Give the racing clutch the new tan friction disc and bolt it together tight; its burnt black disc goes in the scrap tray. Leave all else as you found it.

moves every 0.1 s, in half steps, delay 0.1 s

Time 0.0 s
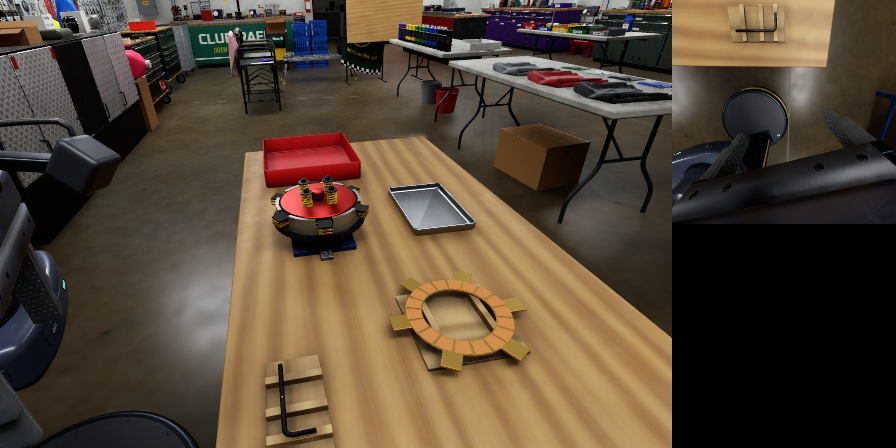C531 R446558292499600500545501411110e381466333

hold
B504499500
B515496500
B529492500
B541488500
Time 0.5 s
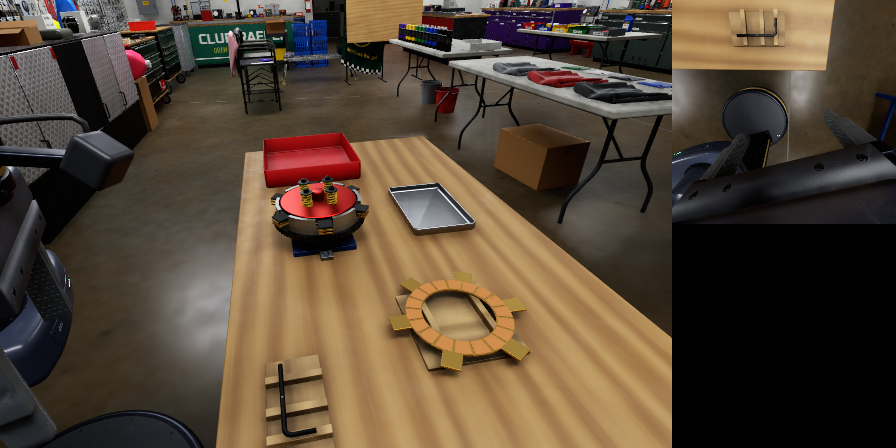C531 R450558293500600500545501411110e384466334

B551486501
B555485501
B555485500
B551486500
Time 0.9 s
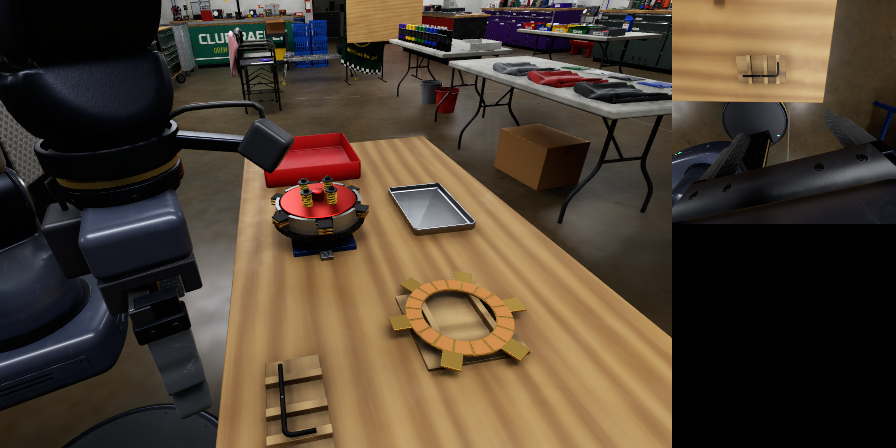C531 R474558298499600500546501411110e405466338

B544488500
R497498500 B535491500
B521494500
hold
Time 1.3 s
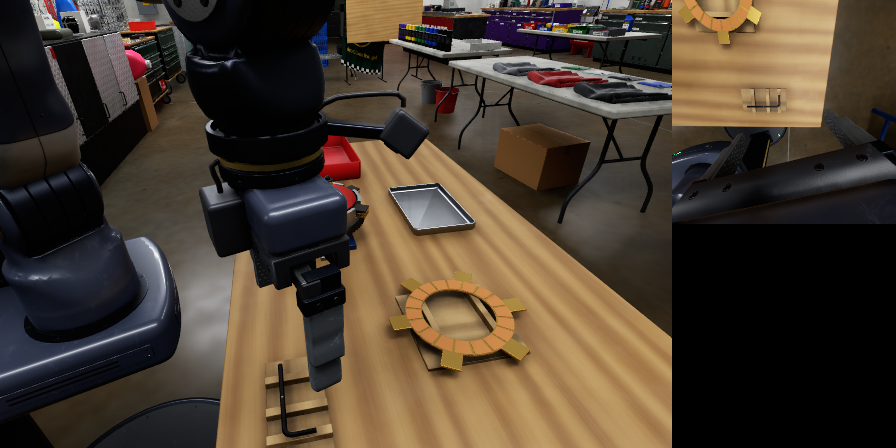C531 R492558302499600500546501411110e425466343

hold
hold
hold
hold
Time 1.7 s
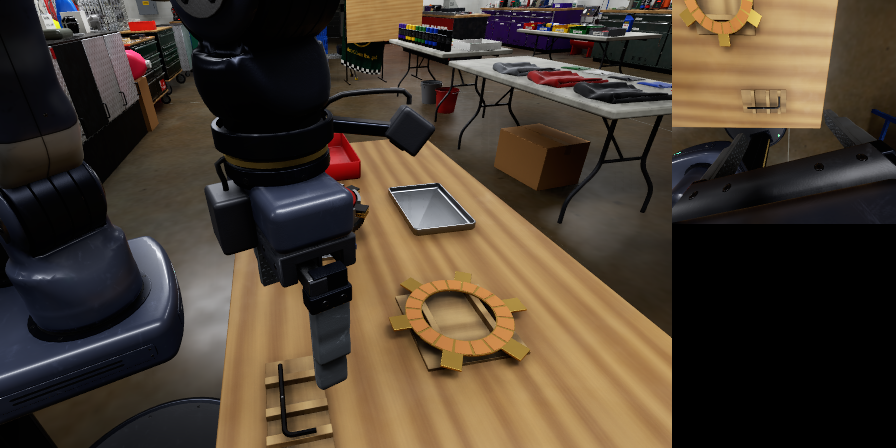C531 R492558302499600500546501411110e427466343

hold
hold
R494506503504530496460
R490512507510560493460
R485516510514580491460
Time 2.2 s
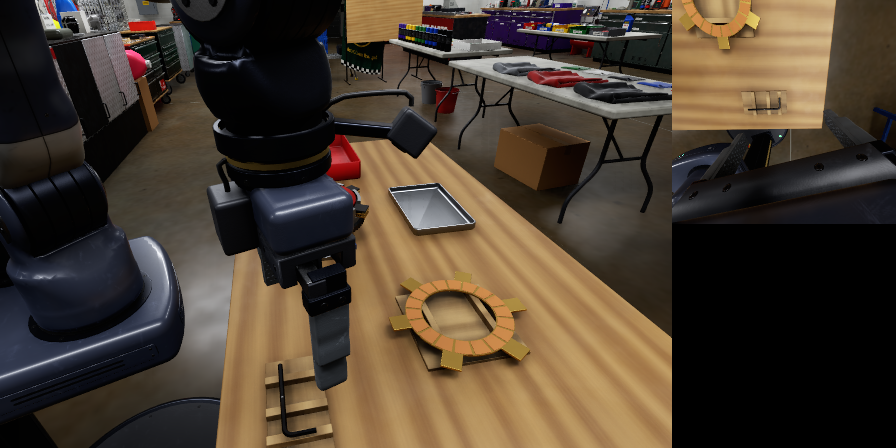C531 R492559302501600502538501407109e427466343

R485518510517592491460
R485520510518596493460
R483520509520598494460
R482520510523598497460
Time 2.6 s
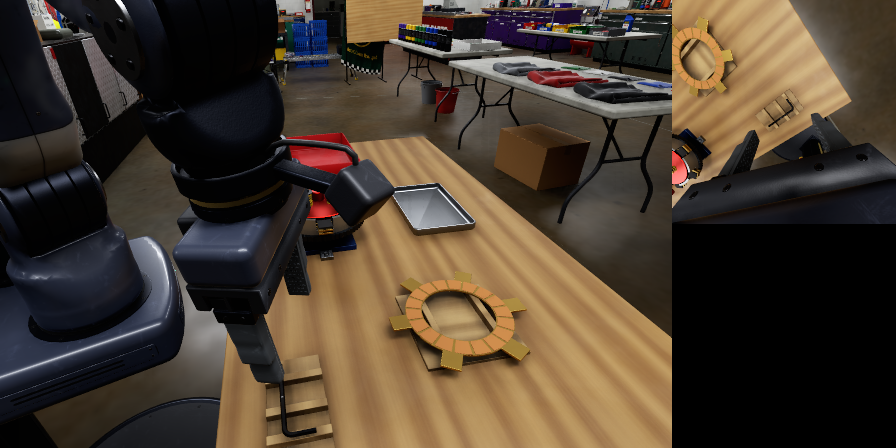C531 R489563304510599510472512405073e423465343

R483520511525598497460
R486520511527596498500
R485518510528594500500
R485518510530594501500
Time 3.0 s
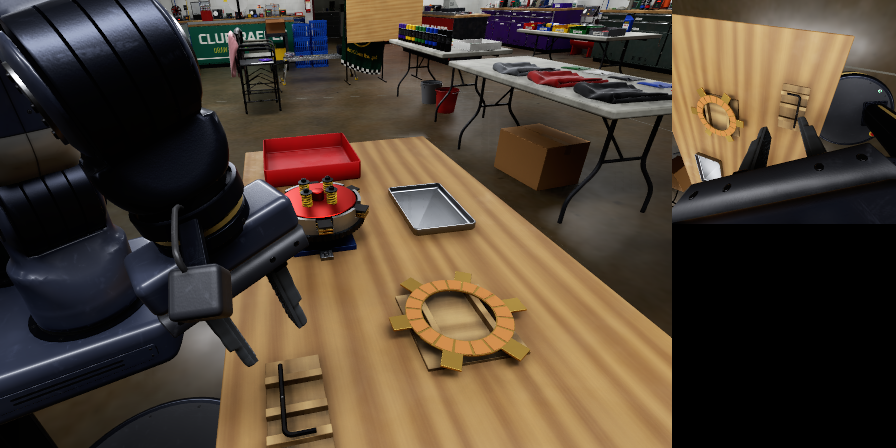C531 R485567306522596516416527452037e420465344

R485520510531596503500
R485520510533596504500
R485518510534592505500
R485520510535594507500
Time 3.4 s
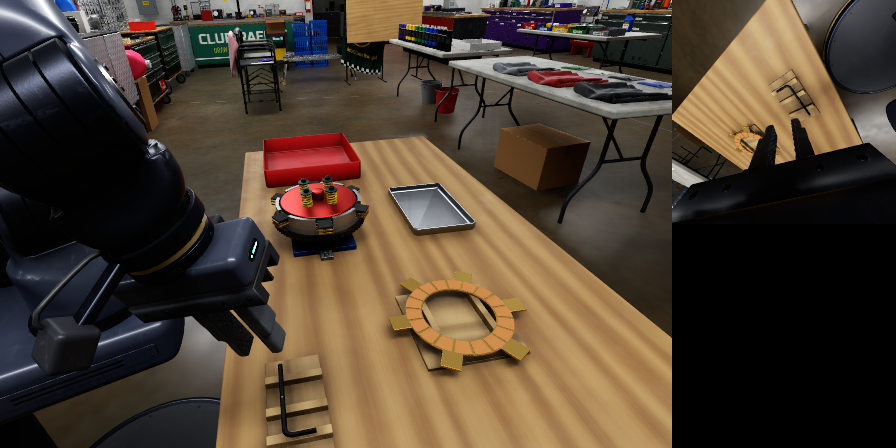C531 R482572309532593518407527526024e417464345

R485520510535590507500
R485518510537592505500
R486518509540590505500
R487520510541590507500
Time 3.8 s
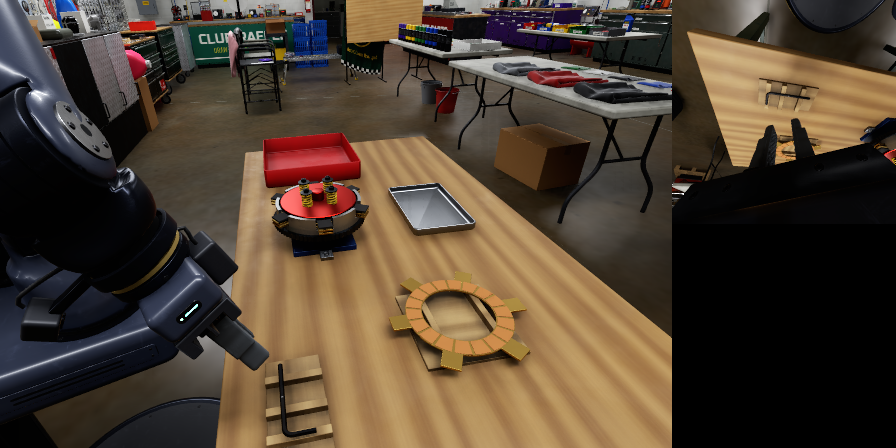C531 R478576311540590517448507585024e415464346

R487522510540588508500
R489522511541590507500
R492524511542590508500
R494524509544588510500
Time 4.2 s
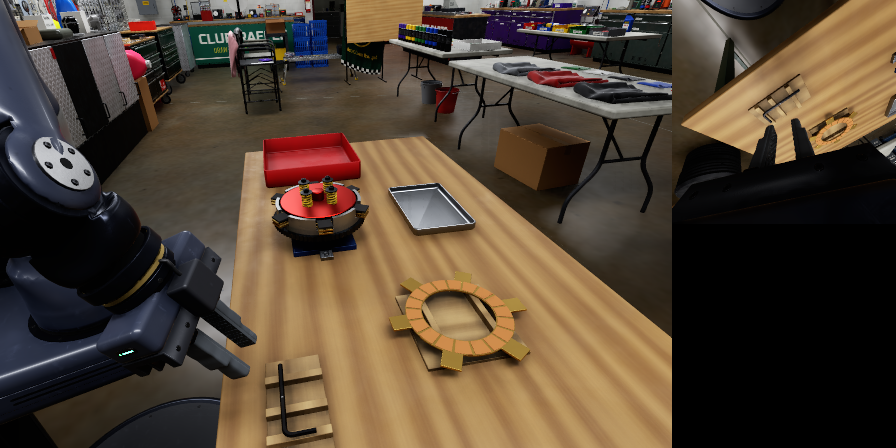C531 R476581313547587514515476596024e415464346

R499526507545588508500
R501528507545588508500
R504528507544584510500
R507528507534564508500
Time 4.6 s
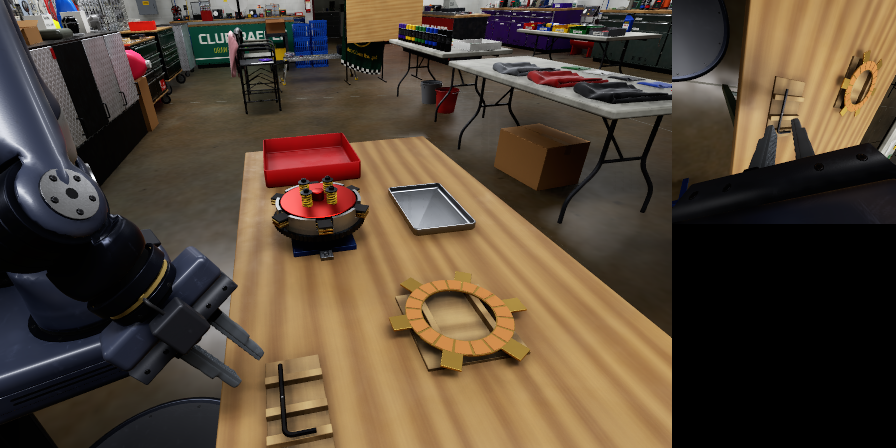C531 R475586315549586511570453554024e417465343

R510526504518536504500
R509518503509518503500
R504508501504508501500
hold
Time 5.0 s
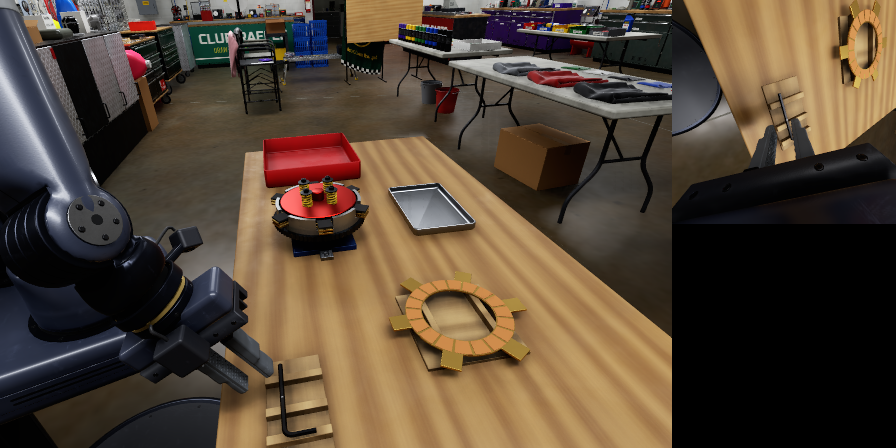C531 R477592316549587510585450518024e422466339

hold
hold
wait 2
R509514503500500500488
R518528507
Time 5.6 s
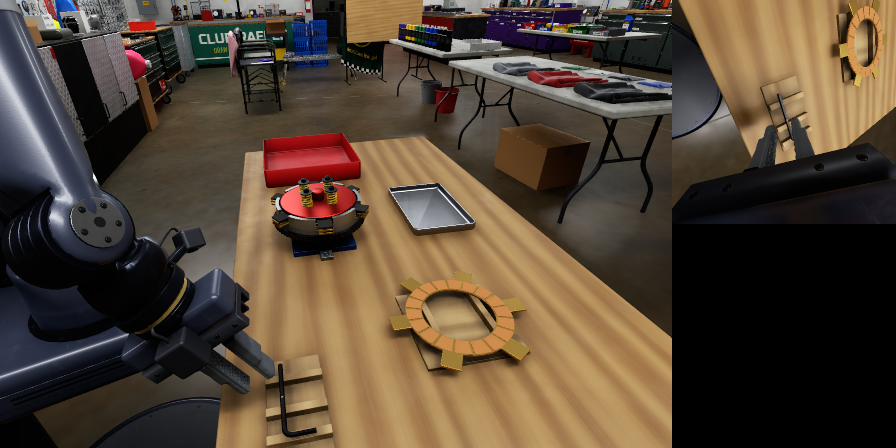C531 R477592316549587510585450517024e423466338

R523534508500502500500
R521534507
R517526506
R511518503
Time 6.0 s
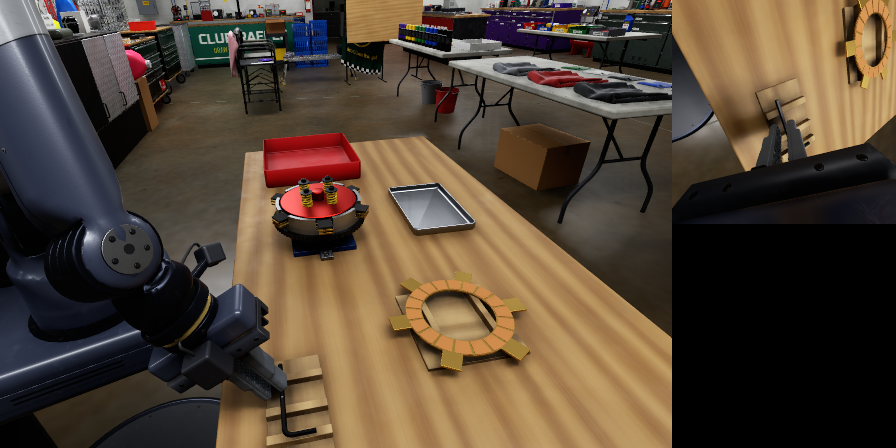C531 R481599317549587509585450516012e431469333

hold
R501502501
hold
R500500500500500500489
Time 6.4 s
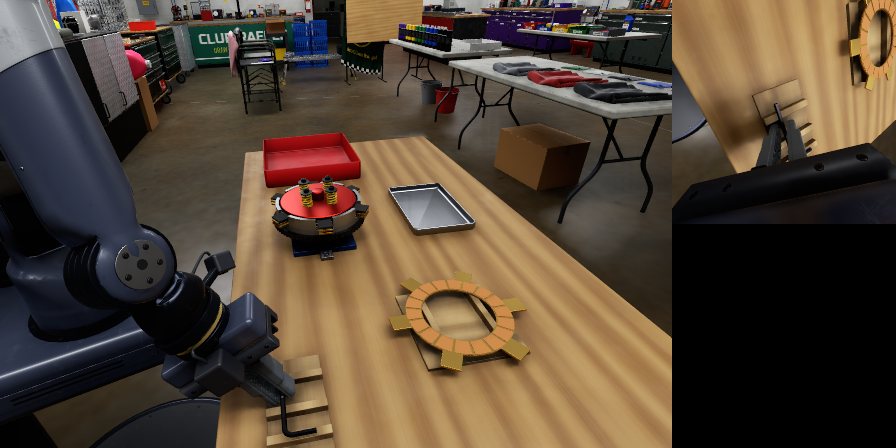C531 R483601318549587509585450516012e434471331

hold
R500500500
hold
hold
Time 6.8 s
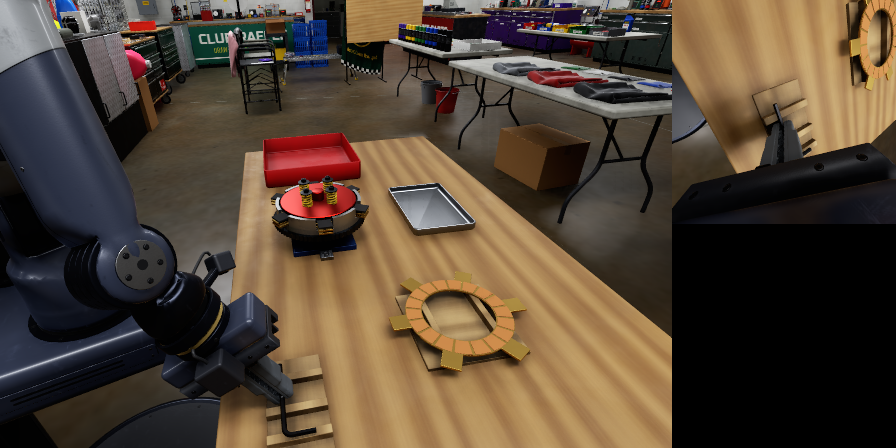C531 R483601318549587509585450516005e434471331

hold
R496478496491488494500
R490454490482474487500
R487436482469458480500
R486430477460446475500
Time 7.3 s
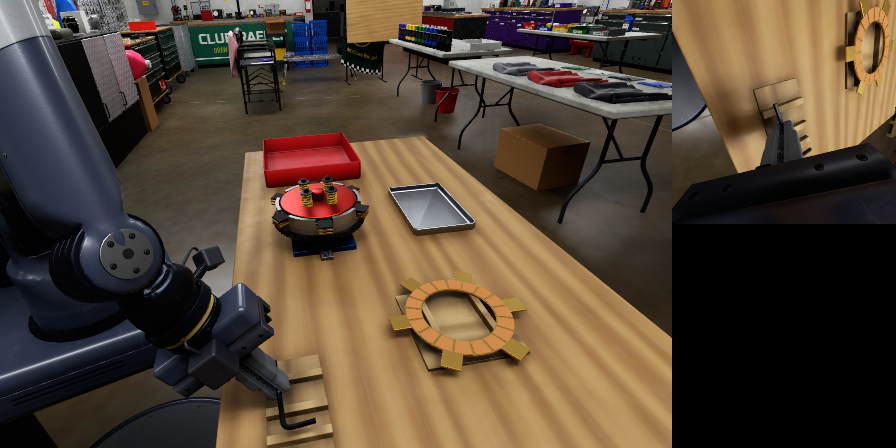C531 R482597317552585508581448527004e429468334

R487426487453436473500
R490434504452434475500
R493452527452428478500
R498476545457424481500
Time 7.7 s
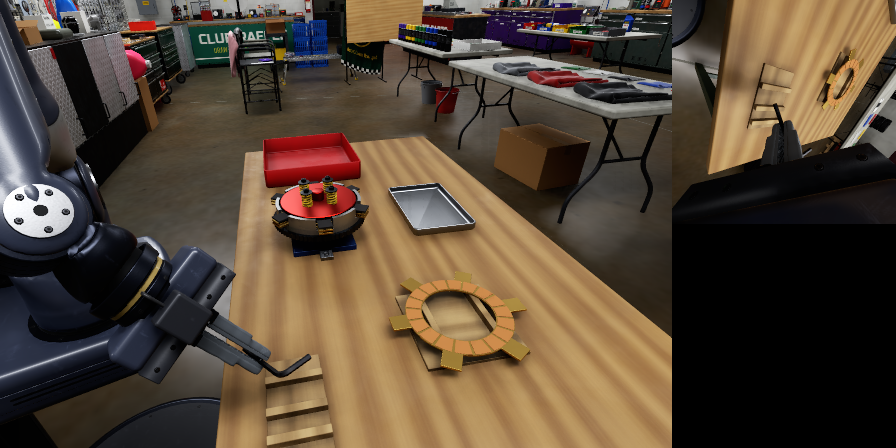C531 R479581314564576509546452575004e416464344

R506492554460420481500
R513498558463416478500
R523500562466412475500
R532498565467410471500
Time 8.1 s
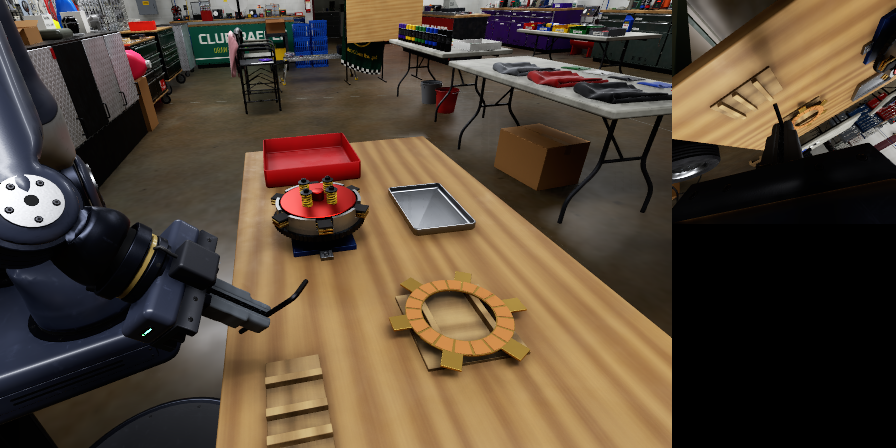C531 R480578325566570526487477596004e415464344

R539496569469408466500
R543492576469406461500
R544488580473410456500
R546484585476412454500
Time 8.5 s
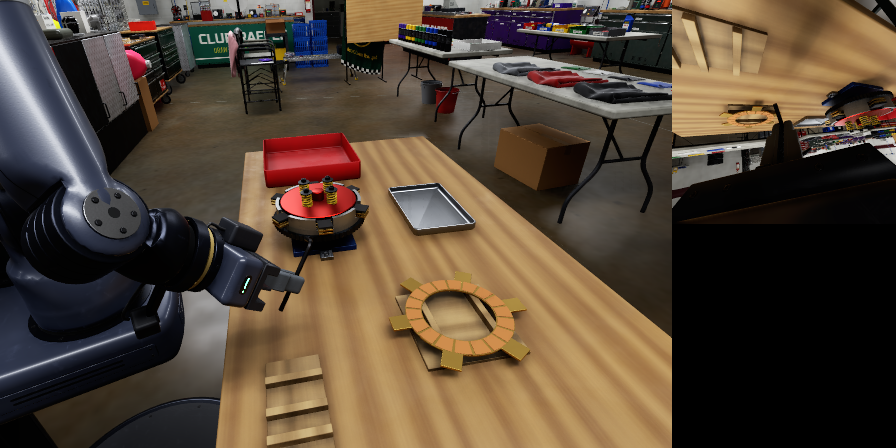C531 R488577341555564553425510566004e425466339

R545480592478412451500
R540478602483412446500
R533474606487414445500
R526472613490412442500
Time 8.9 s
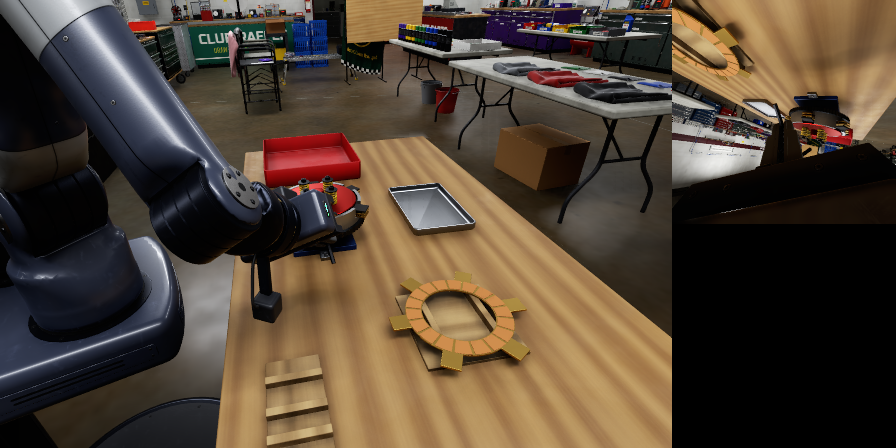C531 R497573361535557574413549503004e436469340

R518470619494414441500
R508468623498414439500
R494466620504416439500
R485470617507420442500
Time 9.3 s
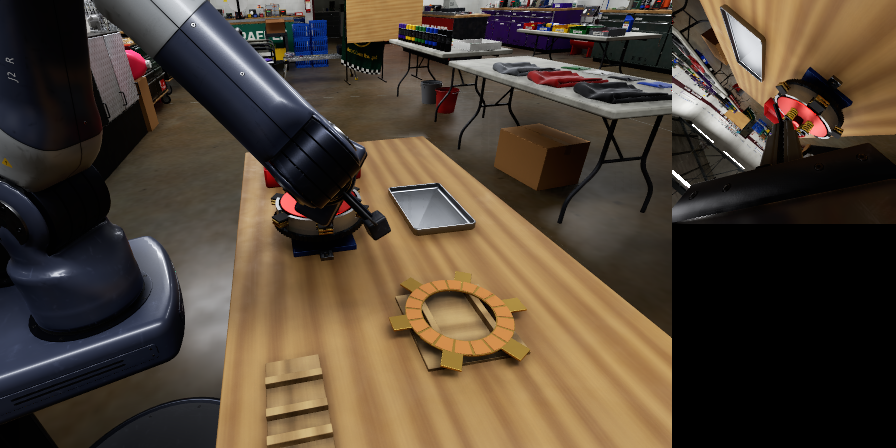C531 R501567386505553585457578454004e445472348

R485488589508442458500
R488504558507466476500
R495508528503484489500
R497502511500494494500
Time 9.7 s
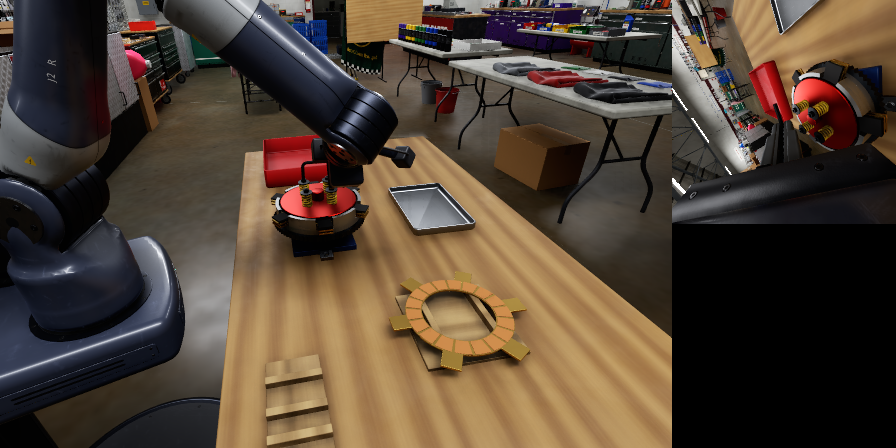C531 R498564406483550585507587451004e450474356

R499500504
hold
hold
hold
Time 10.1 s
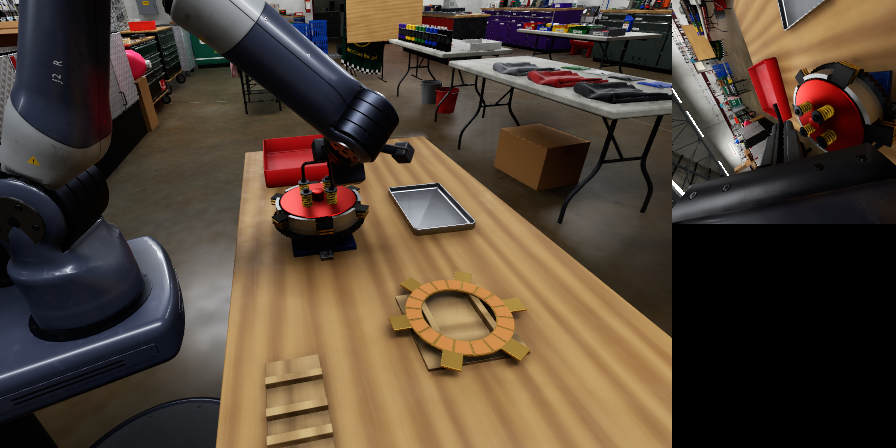C531 R498565408482550585510586451004e450474357

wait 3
R499498499
hold
hold
R499500499
hold
R500502497
R503510494
R504520493500504500500
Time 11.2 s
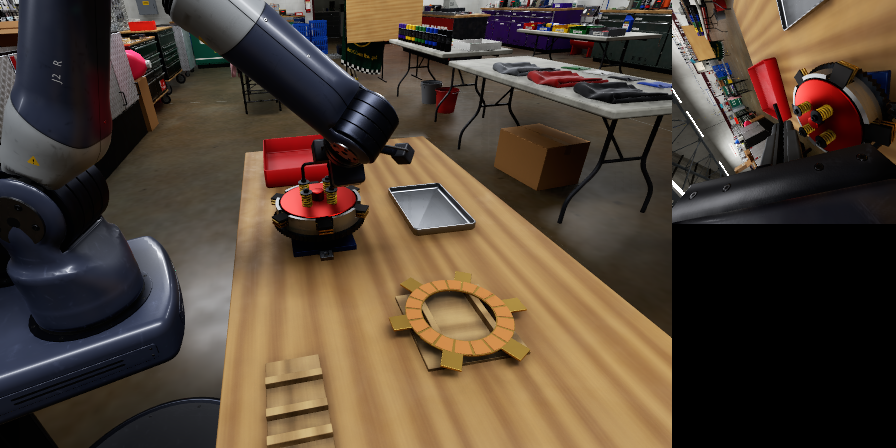C531 R498565407482550585510586451004e450474357

R503518494
R500510497
R499506499
R499504499
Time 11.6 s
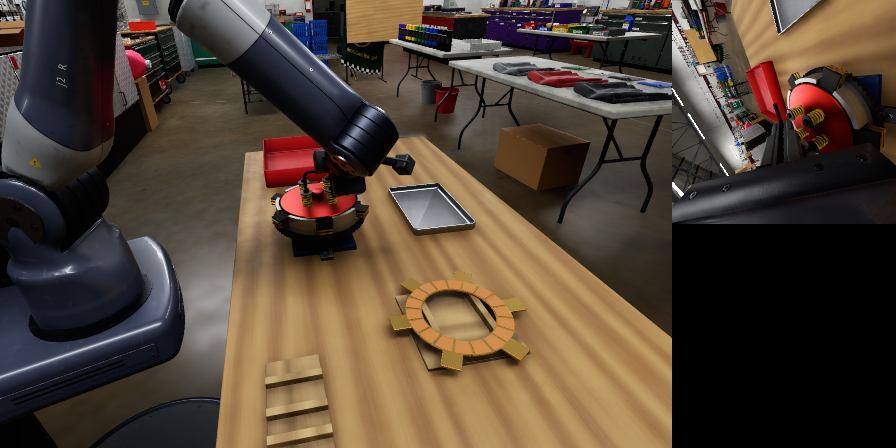C531 R498569406483550585509587451004e453475356

R499506499
hold
R499502499
R497502500500498500500
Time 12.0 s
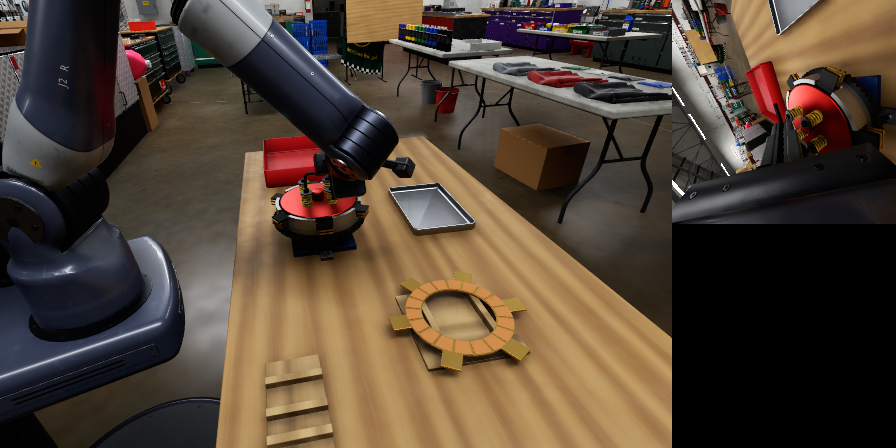C531 R498569406483550585509587451004e454476356

R497504503499490504500
R497506509497482506500
R496504507497484506500
R497504503500492503500
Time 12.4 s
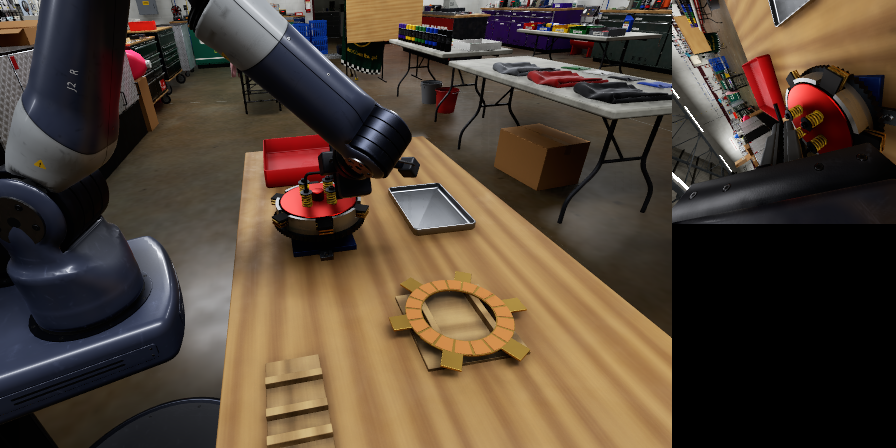C531 R498570407475550583509587451004e456478357

R497502503500496500500
hold
hold
hold
hold
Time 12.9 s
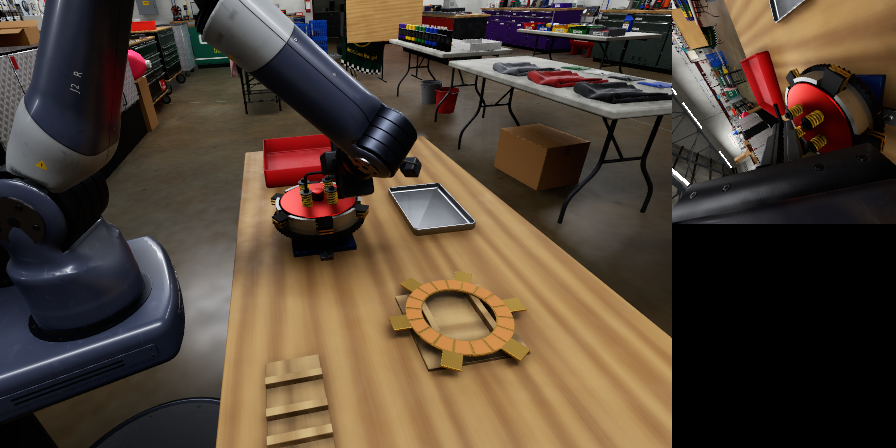C531 R498570408473549583510587451004e458478357

R499502501500498500511
hold
hold
hold
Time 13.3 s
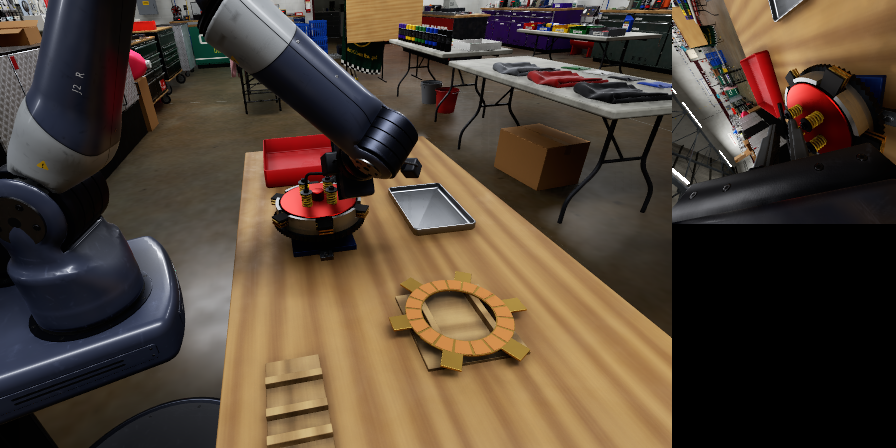C531 R498570408472549582510587451015e458479357

R500492494490500501500
R503480483476502504500
R498476482458506509500
R487478490439512513503
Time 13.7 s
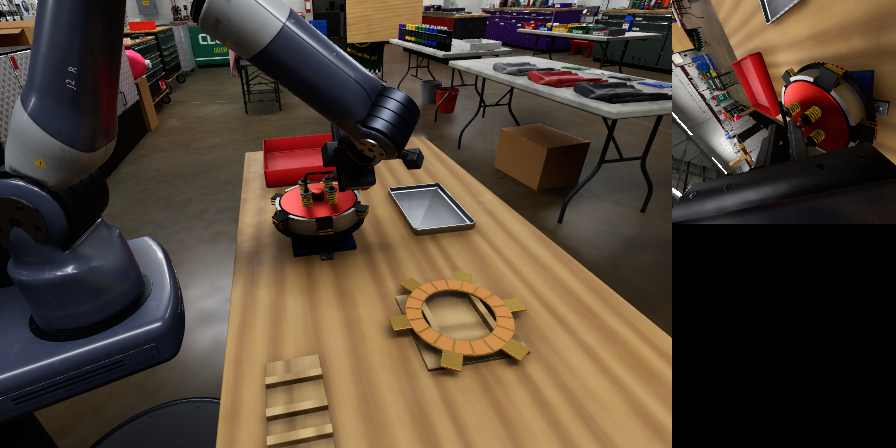C531 R499568406472559576507580440015e455477358

R477486497429518515500
R472494497428524510500
R470500496431530502500
R470502496433534493500
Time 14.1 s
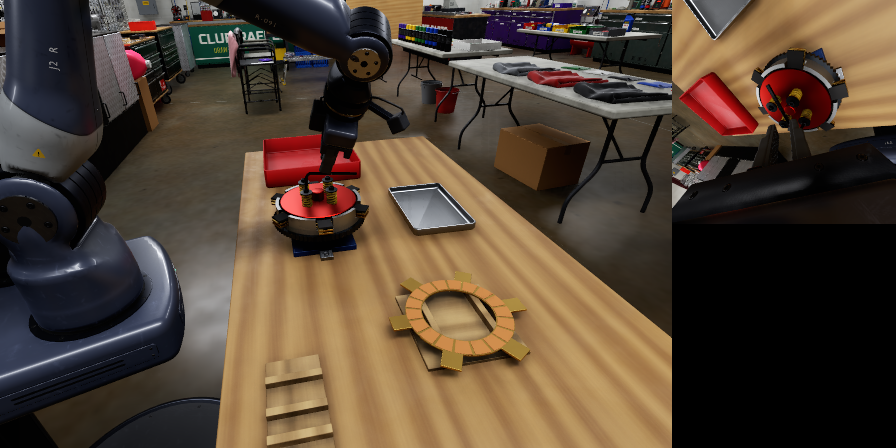C531 R494566405475588540490539408018e441470363

R472502495443534489500
R475500495459528485500
R480500494472520486500
R489500497483510492500
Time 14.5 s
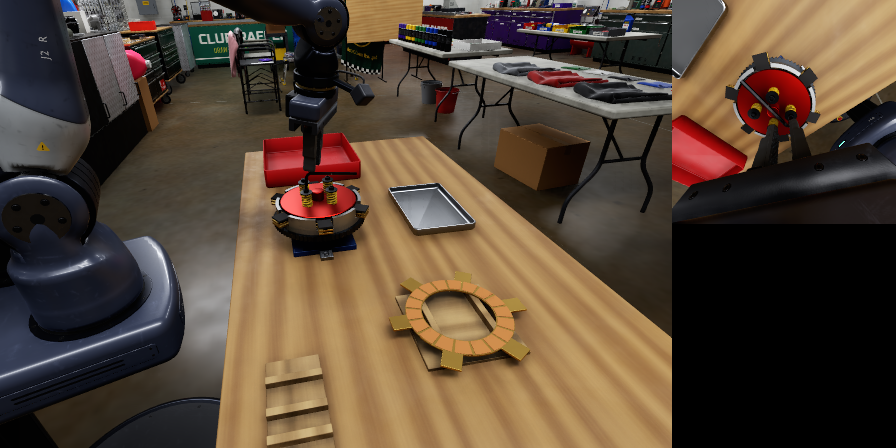C531 R488566404489599507471504405018e430467366

R496500499494504497500
hold
hold
hold
hold
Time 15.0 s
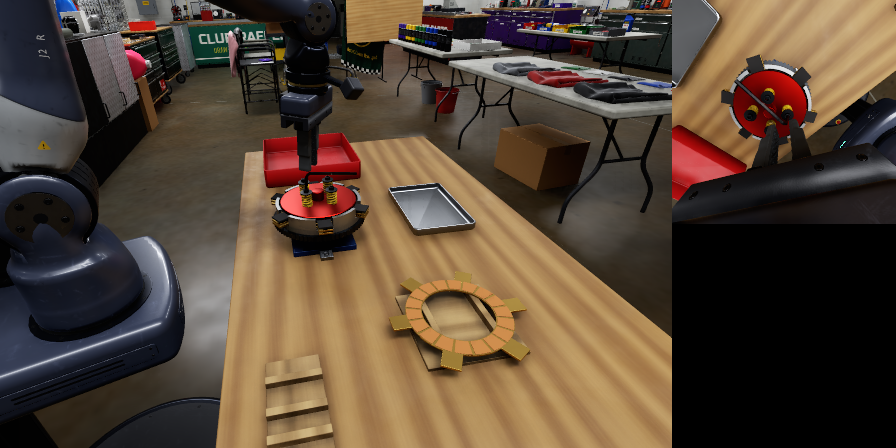C531 R487566404492600503467500405018e427466367

hold
R500504497500468503500
R501508496499438504500
R503512497499434504500
R500518497501440504500
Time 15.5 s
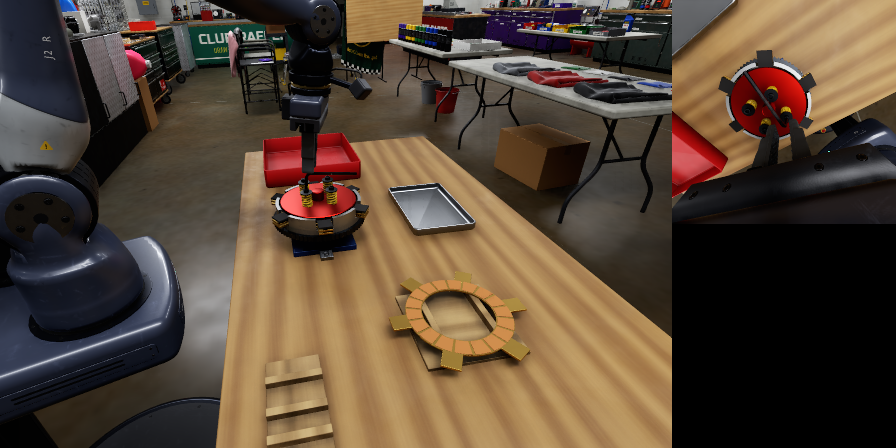C531 R488567403489599500496499400018e429467368

R500526497501462501500
R500530497500488500482
R499520499
hold
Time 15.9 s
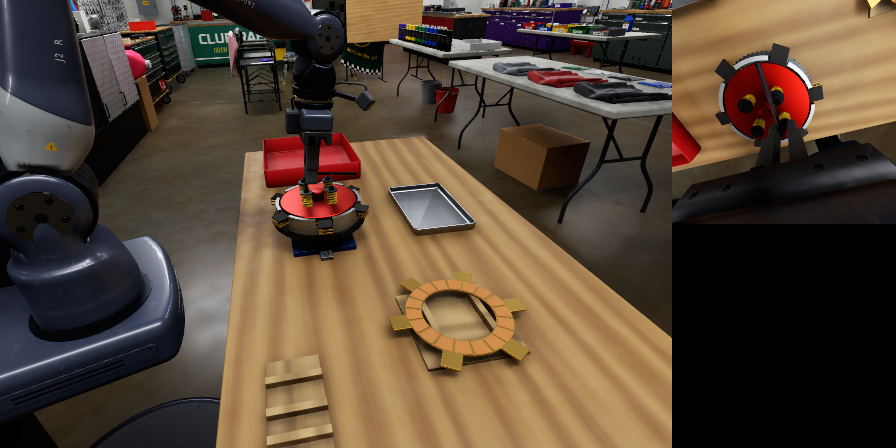C531 R488573403488599498519500402009e433468370

hold
R499498499500496500500
R499500501501476493500
R497500500504454487500
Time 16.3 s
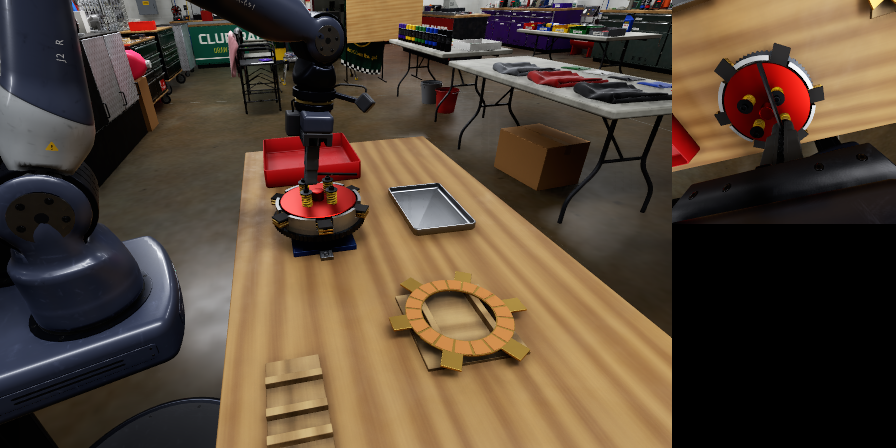C531 R488573403489599498522500403005e433468370

R496500501506446486500
R496502501506450489500
R497502500503468494500
R499502499501482499500
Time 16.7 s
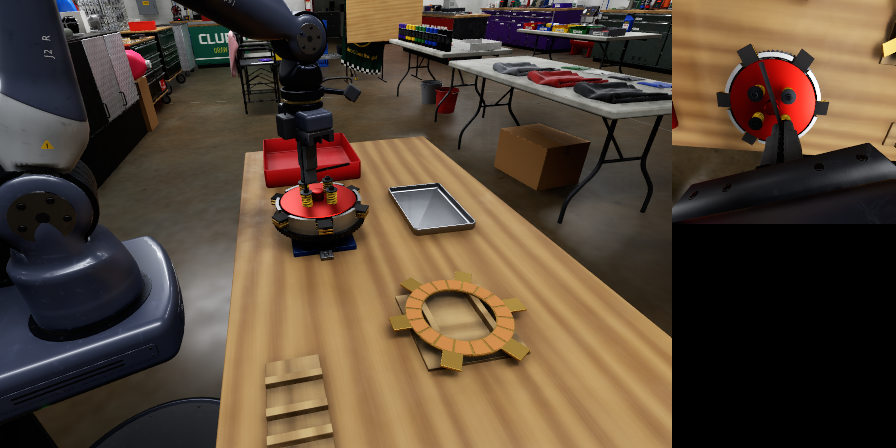C531 R487573404500600500555500416005e428466368

hold
hold
hold
hold
hold
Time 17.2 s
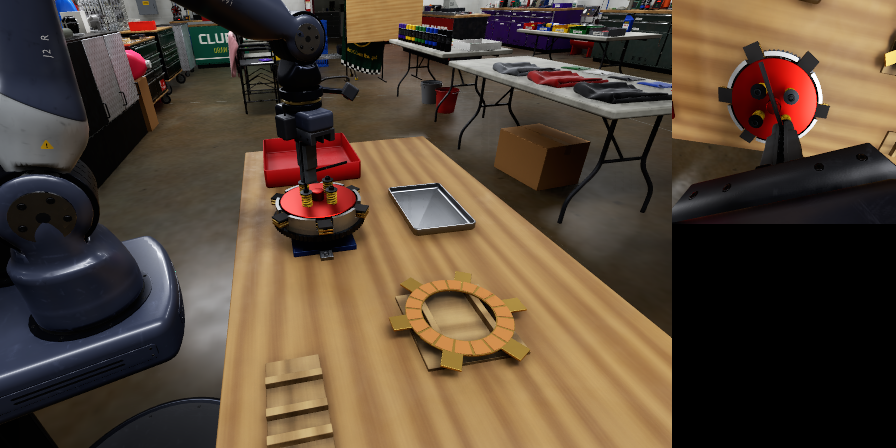C531 R487573404500600500559500419005e427466368

R497502500500464500500
R496502501499426499500
R496502501499412499500
R494502500500412500500
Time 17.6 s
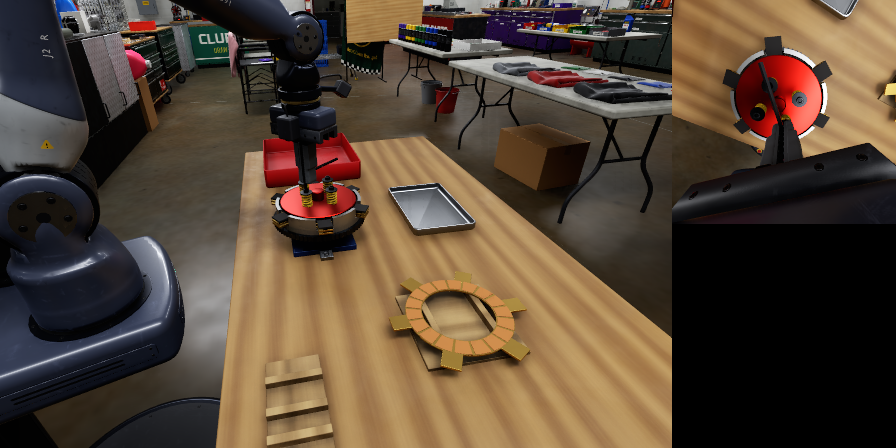C531 R486573404500600500584500445005e427466368

R494502500500412500500
R494502500499420501500
R499500499499462501500
R500498497500506500500
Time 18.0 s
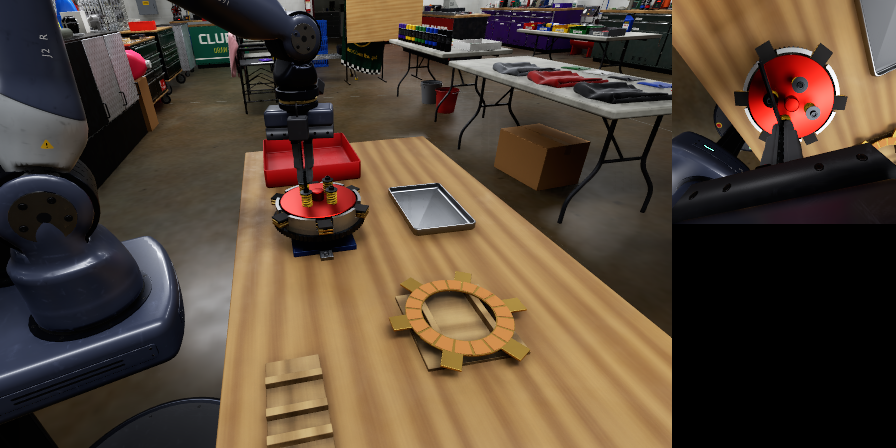C531 R485573404500600500600500501005e427466368

R501492499500516500500
R501486499500514500500
R501488499500540500500
R503496497500574500500
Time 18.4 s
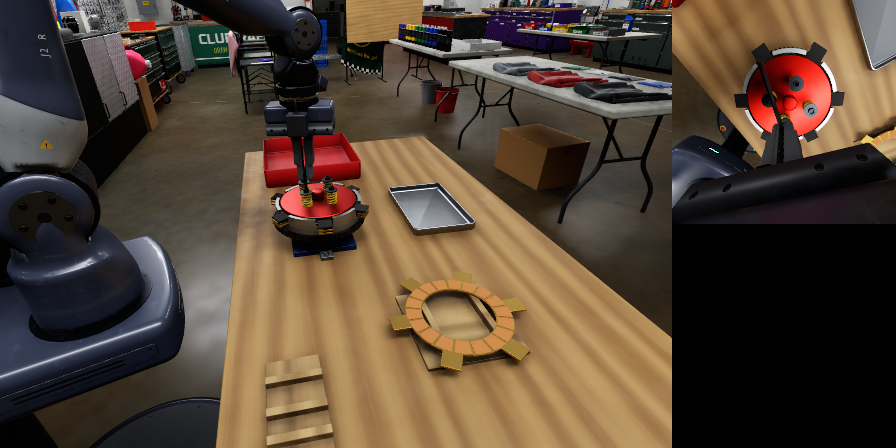C531 R486571404500600500599500488005e426466368

R506498497501588501500
R506498494501592501500
R504500496500592500500
R504500496500584500500
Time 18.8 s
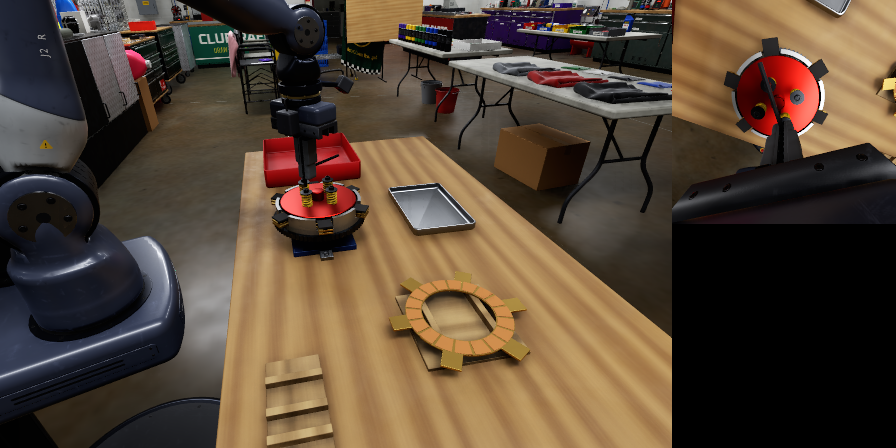C531 R487571404500600500570500429005e426466367

R503504497500552500500
R500508497
R499510499
R499510499
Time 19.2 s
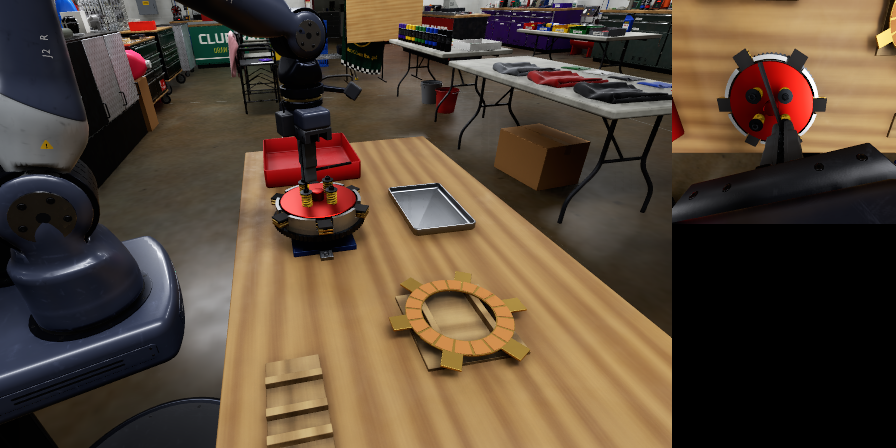C531 R487572403500600500545500410005e427466368

hold
hold
hold
R499500501500456500500
R497500503500414500500
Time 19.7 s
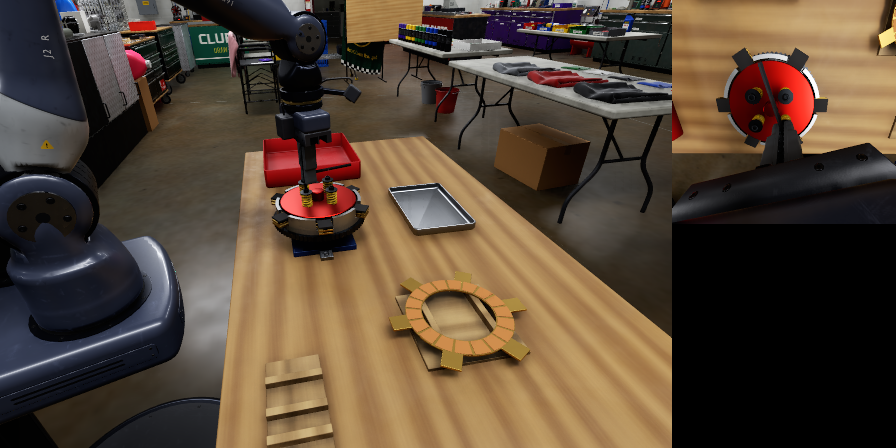C531 R487573403500600500545500411005e428466368

R494500503500400500500
R493500501501398499500
R493500501501400499500
R493500499499398499500
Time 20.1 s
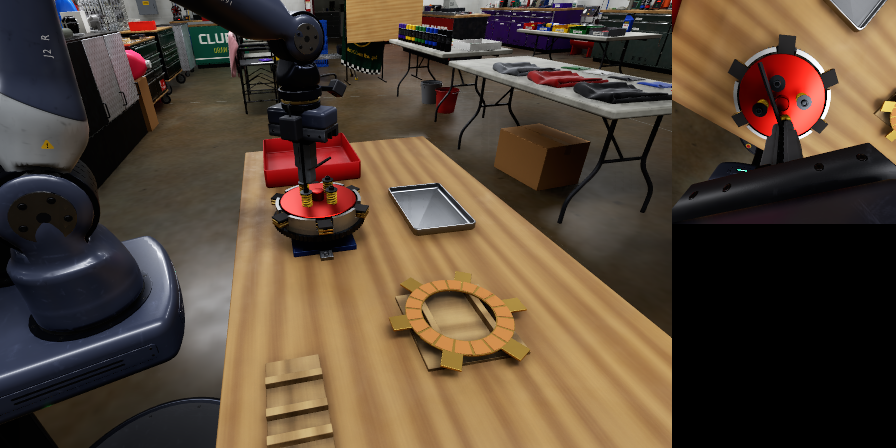C531 R486573404500600500592500461005e427466368

R493500499499396499500
R493500496500398500500
R494500494500400500500
R494500494499398499500
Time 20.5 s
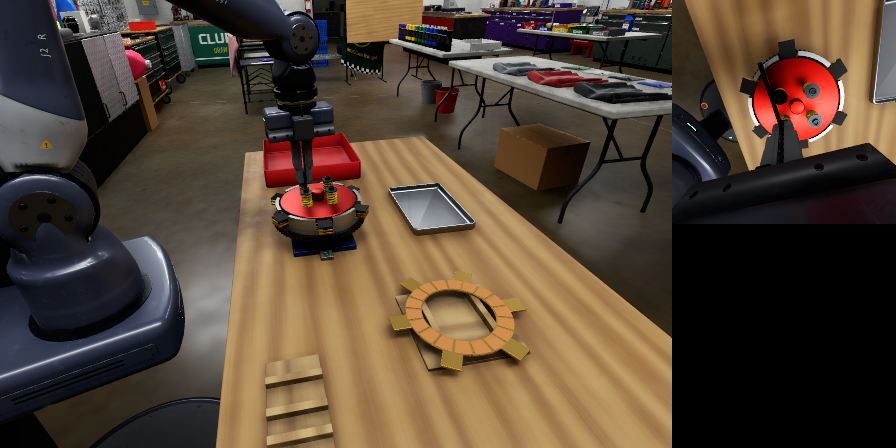C531 R485573404500600501593500536005e426466367

R496500493499398499500
R496500493499406499500
R499500496499454499500
R500498497499504501500
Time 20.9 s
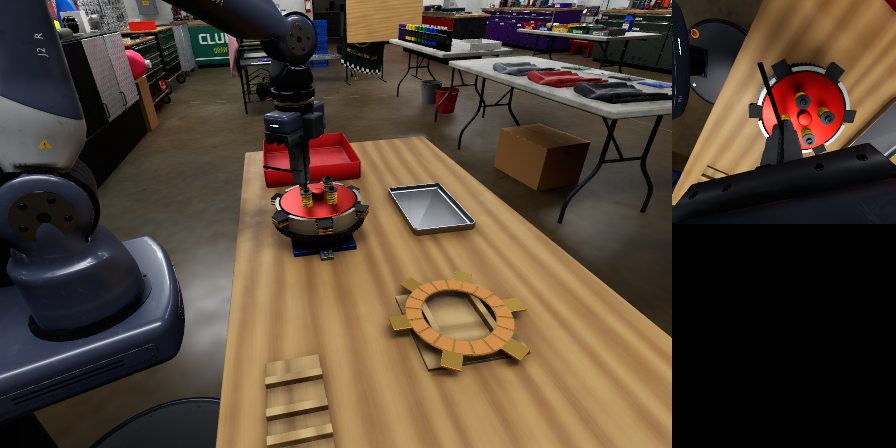C531 R484573403500600501543499590005e425465367

R500492500499516501500
R500484500500514500500
R504482504501544499500
R509486508500582500500
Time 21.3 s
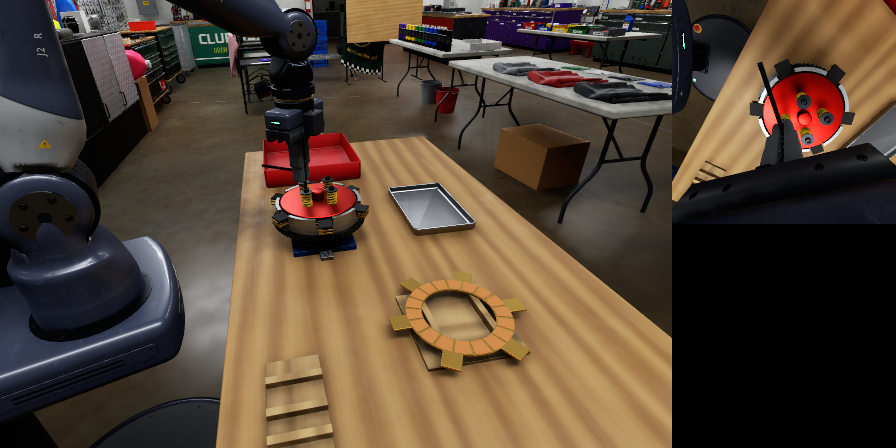C531 R484571403500600500547500588005e424465367

R513492513501598501500
R517496514501600501500
R517498514500604500500
R517500514500604500500
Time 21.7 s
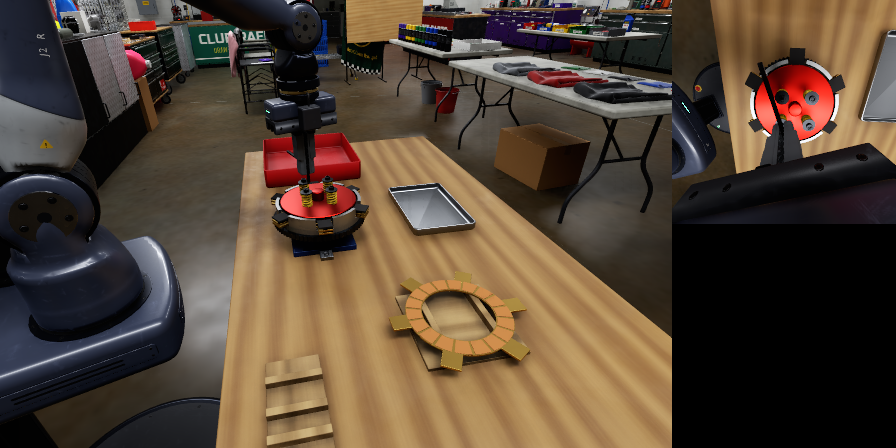C531 R486569406500600500592500538005e426466368

R517500511501604501500
R517500508501602501500
R518500510500604500500
R517500508500604500500
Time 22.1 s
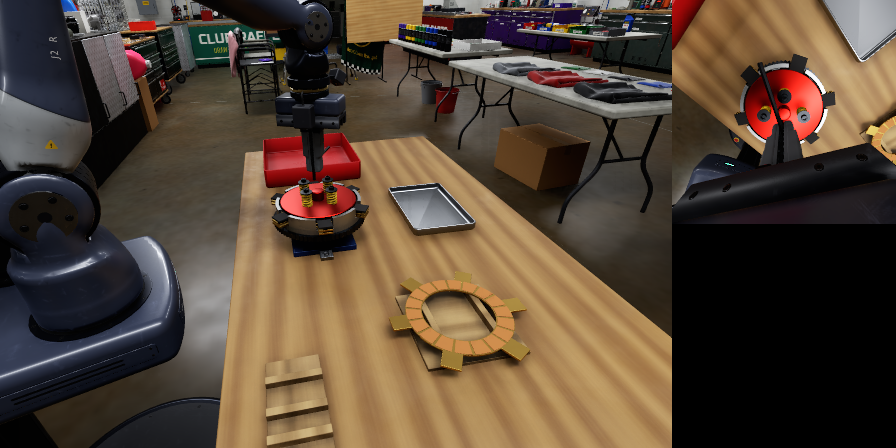C531 R490570409500600500592500462005e430467370

R514500506501602501500
R514500506503604500500
R514500506500602500500
R513500504500602500500
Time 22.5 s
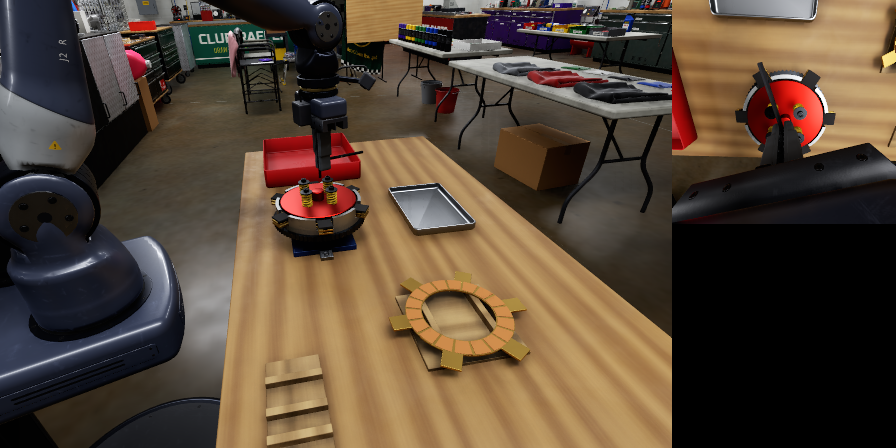C531 R494570411500600500538500407005e432468372

R510500504500604500500
R510500504500604500500
R509500506500596500500
R507500504501586499500
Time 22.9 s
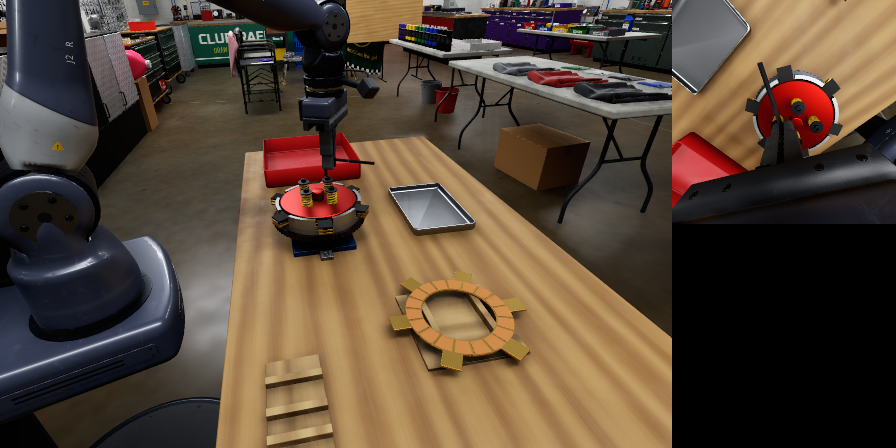C531 R497570412500600500462500408005e435469373

R503500503501558499500
R500498500501526501500
R500498500501510501500
hold
